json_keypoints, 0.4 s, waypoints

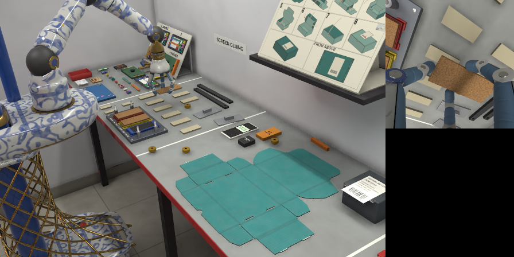R 547 90 89, 1 0 -100, 100 3 1, 57, tips 0 -35 146, 32 18 146, -32 18 146. Base. Camera -137 -1538 808, 40 79 -47, 87 -48 -7
{"arm": {"points": [545.7, 89.5, 209.0, 508.2, 88.9, 88.7, 585.2, 90.9, 89.3], "thumb": [0.0, -35.1, 146.5], "index": [32.5, 18.5, 146.3], "middle": [-32.2, 18.4, 146.1]}, "base": [0.0, 0.0, 0.000]}

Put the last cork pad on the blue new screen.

{"arm": {"points": [467.4, 26.3, 208.7, 436.5, 25.2, 88.7, 498.1, 26.7, 88.6], "thumb": [0.0, -32.8, 145.3], "index": [28.3, 16.6, 145.0], "middle": [-27.2, 17.4, 146.1]}, "base": [0.0, -0.1, 0.000]}
